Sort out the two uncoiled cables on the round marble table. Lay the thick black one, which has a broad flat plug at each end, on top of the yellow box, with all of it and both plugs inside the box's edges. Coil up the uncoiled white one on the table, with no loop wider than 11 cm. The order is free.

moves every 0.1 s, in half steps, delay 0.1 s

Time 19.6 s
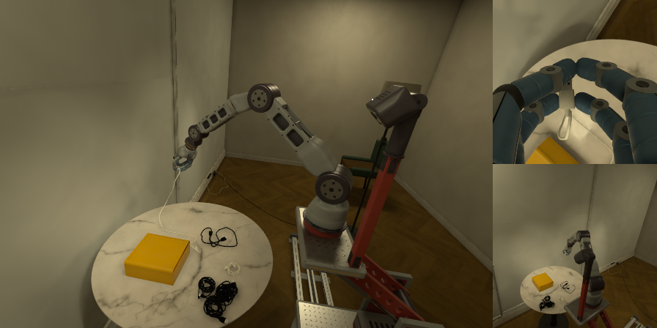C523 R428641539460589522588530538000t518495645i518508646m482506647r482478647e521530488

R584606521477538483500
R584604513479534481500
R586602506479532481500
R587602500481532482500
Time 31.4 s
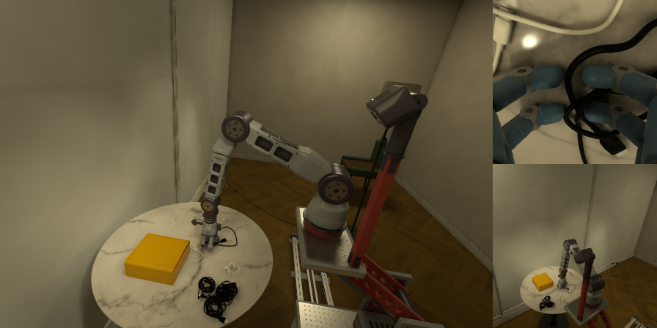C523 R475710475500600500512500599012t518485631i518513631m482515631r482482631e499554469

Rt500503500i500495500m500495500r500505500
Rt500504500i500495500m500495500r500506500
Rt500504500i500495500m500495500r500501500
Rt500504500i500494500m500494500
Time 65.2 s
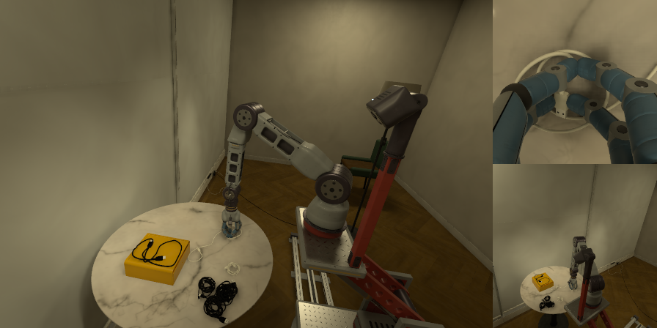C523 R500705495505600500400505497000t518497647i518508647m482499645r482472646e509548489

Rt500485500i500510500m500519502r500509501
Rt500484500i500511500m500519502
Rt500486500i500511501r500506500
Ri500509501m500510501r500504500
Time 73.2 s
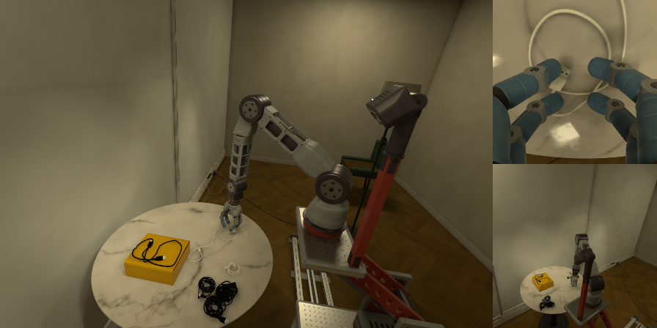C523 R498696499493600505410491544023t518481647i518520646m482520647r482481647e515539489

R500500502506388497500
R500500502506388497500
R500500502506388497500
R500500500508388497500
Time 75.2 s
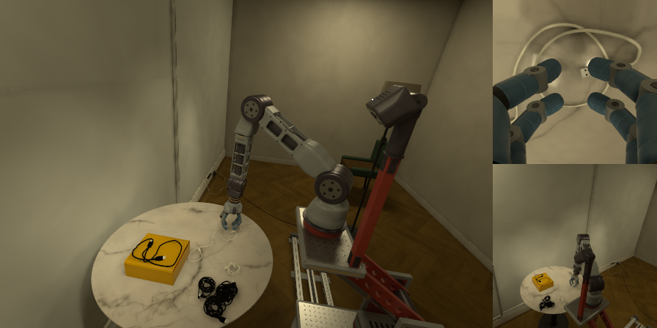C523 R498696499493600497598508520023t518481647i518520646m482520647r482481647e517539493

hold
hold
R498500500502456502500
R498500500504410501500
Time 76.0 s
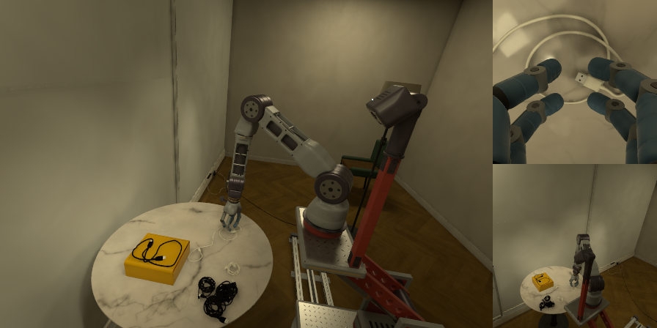C523 R498696499495600496544506589023t518481647i518520646m482520647r482481647e516539493

R500500500504430501500
hold
R500500500500496500500
hold
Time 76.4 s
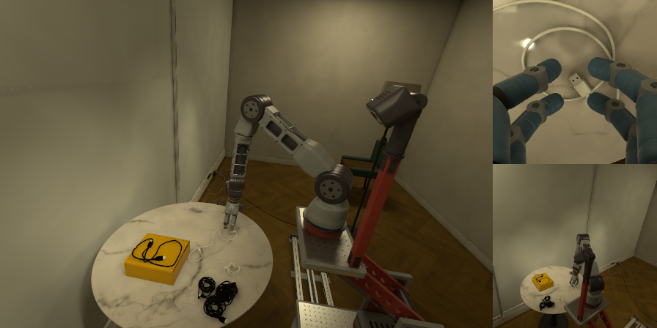C523 R498696499495600496515504599023t518481647i518520646m482520647r482481647e516540493

hold
hold
R503518495502456498500
R507538493503412494500
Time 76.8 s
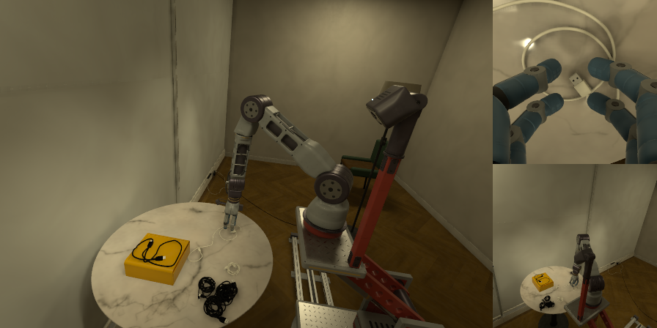C523 R498697499495600496513504599023t518481647i518520646m482520647r482481647e516540493

R505544493501408494500
R503534495501434496500
R502524498500464498500
R500516498500486498500
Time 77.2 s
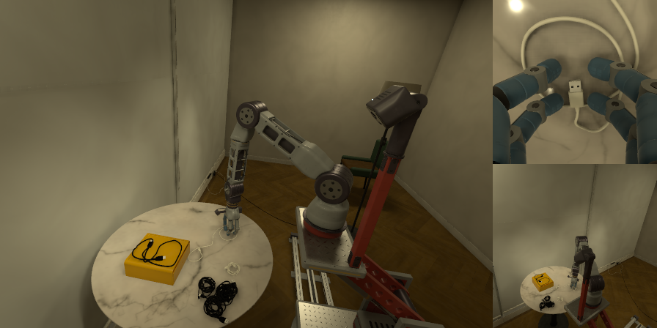C523 R500705498501600496458504591023t518481647i518520646m482520647r482481647e512546493

hold
hold
hold
Rt500503500i500498501m500499501r500503500
Rt500505500i500496501m500497501r500505500
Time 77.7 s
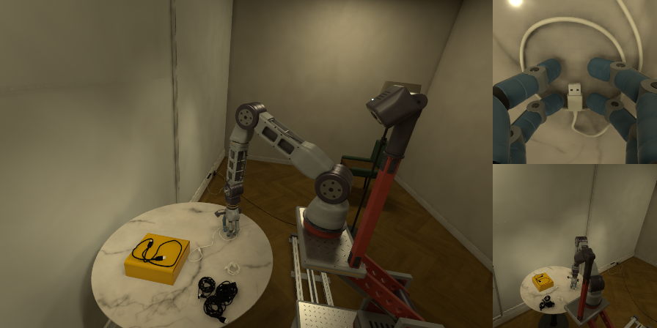C523 R500705498501600496455504589022t518482647i518519646m482519646r482481647e511548493

Rt500505500
R502506498t500505500i500495500m500496500r500505500
Rt500505500i500494500m500495500r500505500
Rt500505500i500494500m500495500r500505500
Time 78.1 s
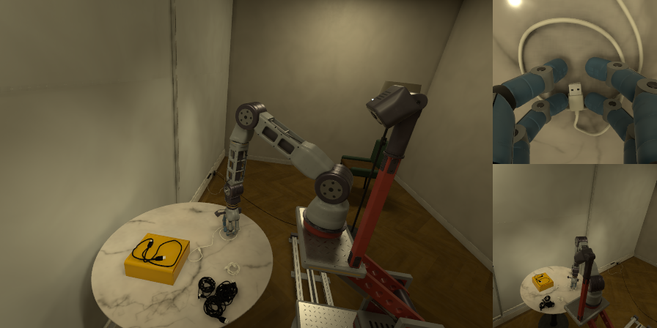C523 R500705498501600497455503589012t518488647i518516647m482517647r482486647e511548493

Rt500505500i500494500m500495500r500501500
Rt500505500i500494500m500499500
Rt500505500i500494500m500499500
Rt500503500i500494500
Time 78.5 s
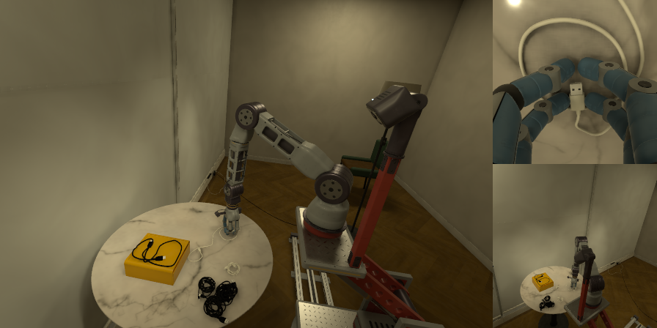C523 R500705498501600497455503589000t518494647i518509647m482517647r482487647e511548493

Rt500501499i500497498m500496499r500504498
Rt500504497i500492496m500491497r500509496
Rt500508495i500487493m500486495r500514494
Rt500503499i500495498m500494499r500506499
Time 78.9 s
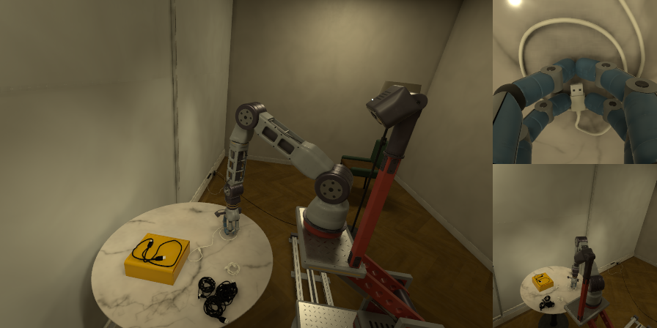C523 R500705498501600497455503589000t518495646i518507646m482516646r482489646e511548493

Rt500502499i500496498m500495499r500504499
Ri500496499
hold
hold
R500504500498544498500t500502499i500497498
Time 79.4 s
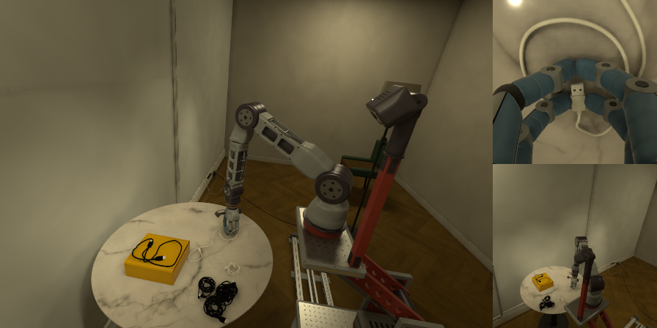C523 R500705498501600497455504589000t518495646i518507646m482517646r482489646e511548493

R500502500498588498500
R502502498497614496500
R502502498495618497500
R500502498495618497500
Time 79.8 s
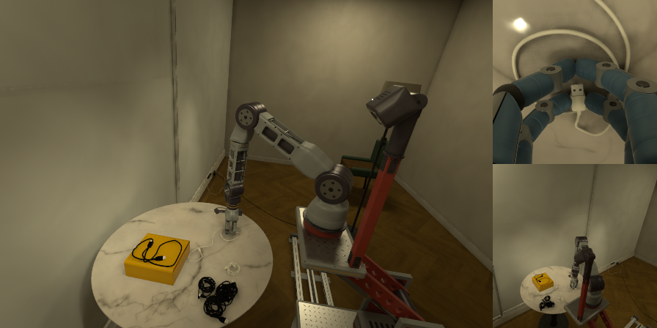C523 R500705498501600496501504600000t518495646i518508646m482517646r482489646e511548494

R500502498495618497500
R499502496497616496500
R499502496497616496500
R499500496497616496500t500506497i500491496m500490497r500510496
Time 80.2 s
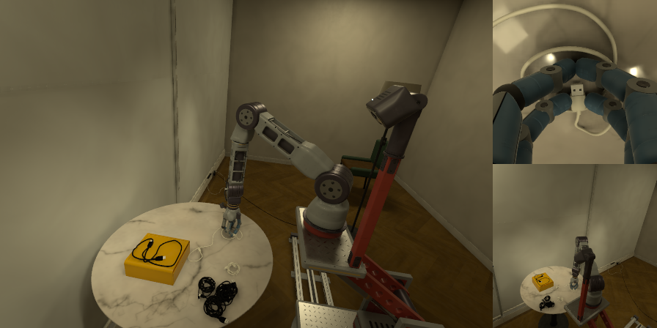C523 R500705497499600494579504562000t518495646i518508646m482517646r482489646e512548494

R499500496495616497500t500509496i500486494m500484495r500515494
R501502496495616497500
R501502496497614496500
R501502496497614494500
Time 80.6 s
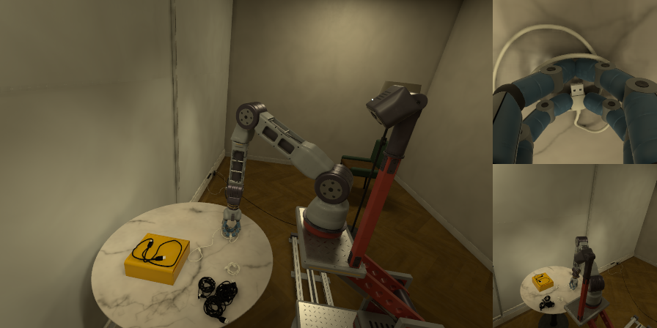C523 R500705496497600494599502487000t518495646i518506645m482516646r482490646e512547494

R501502496495614495500
R501502496495614495500
R501502496495612495500r500513494
R501502494495612497500t500505498i500493497m500491497r500507497
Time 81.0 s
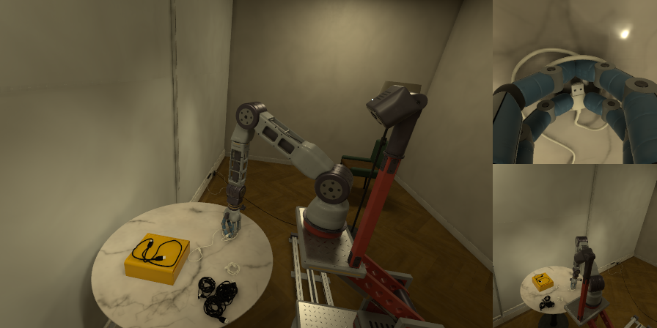C523 R500705496496600495561498420000t518495646i518506645m482516646r482491646e512547493

R501502496497614496500t500504498i500494497m500492497r500506497
R499502496497614496500
R500502498497612496500
R500502498498612498500
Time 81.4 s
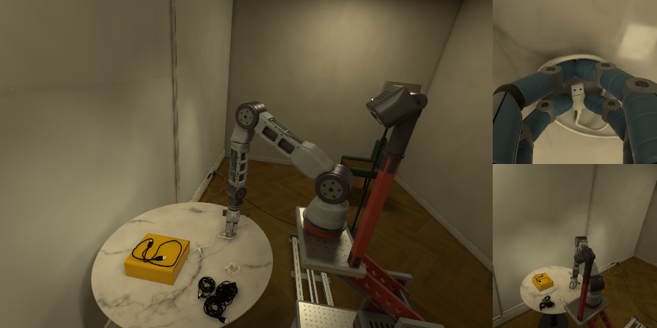C523 R500705495496600496497496400000t518495646i518507645m482516646r482490646e511547493

R500502498498614498500
R500502500498614498500
R500502500498612498500
R502502500498612498500
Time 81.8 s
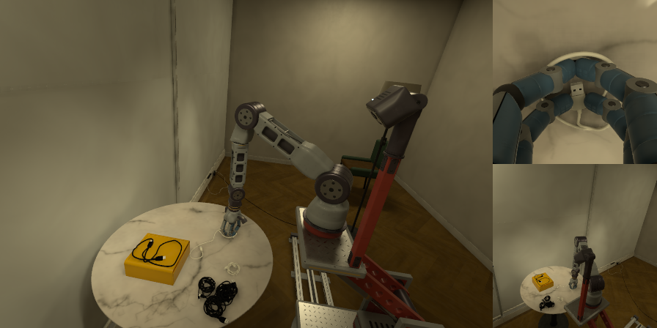C523 R500705495495600499421495439000t518495646i518507645m482516646r482490646e511547491

R502502498498612498500t500506498i500492497m500490497r500508497
R502502500498614498500i500491496m500489496r500510496
R500504500498614498500t500507497i500489496m500487496r500511496
R500504500498612500500t500508496i500488495m500486495r500512495
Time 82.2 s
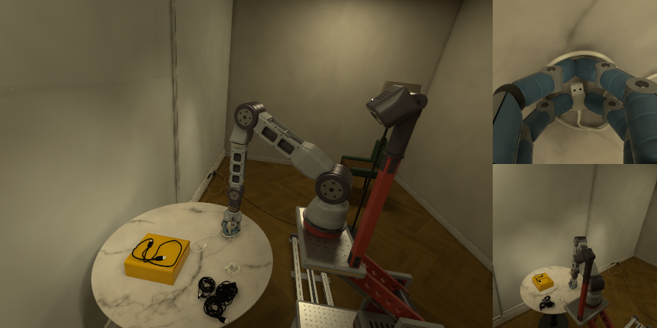C523 R500705495496600501400496502000t518495646i518507646m482516646r482490646e510547490

R502502498498612500500t500509496i500487494m500485495r500513495
R504502497498612500500m500485494r500513494
R502504498498614500500r500513494
R502504498500614500500r500513494
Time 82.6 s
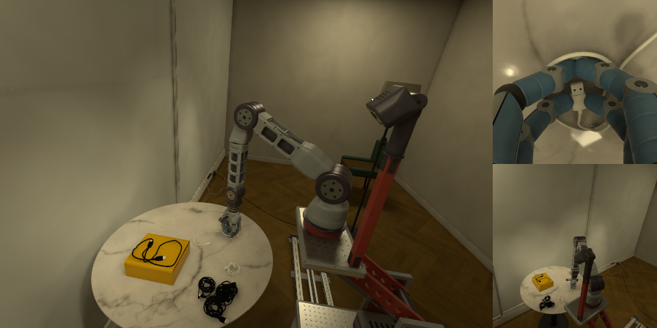C523 R500705495497600503437496578000t518496646i518507646m482516646r482491646e509547489

R502502498500612502500i500487494
R500502498500612502500
R498502498498612502500
R500502498498614502500
